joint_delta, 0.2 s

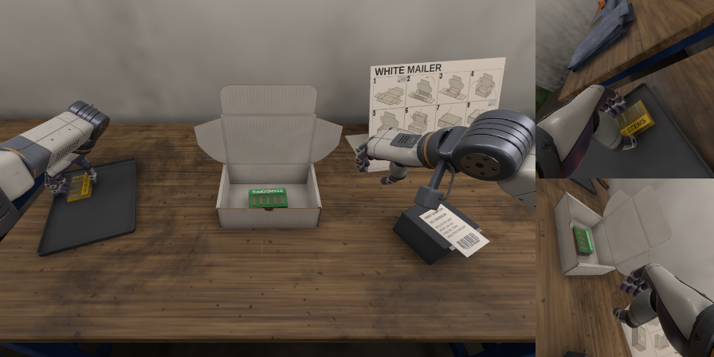R joints 50 64 -42 126 61 -63 3, 526 -226 171, 34 -10 -93, 67 72 17, 36, tips 15 21 124, 21 72 125, 4 72 125, -13 73 122, -27 74 109. L joints 78 37 -90 38 53 -92 112, 642 539 21, -1 3 -100, 30 -95 -3, 52, tips 15 -12 124, 21 -78 125, 4 -78 125, -13 -78 122, -28 -90 109. Torso joints 613. Base. Head 0 45. Camera 132 0 547, 71 0 -71, 0 -100 0

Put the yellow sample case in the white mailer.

R500501500501501501500499t500500500i500500500m500500500l500500500 L525515505530494467495485t501483498i500511499m500506499r500503499l500501500 B500500500
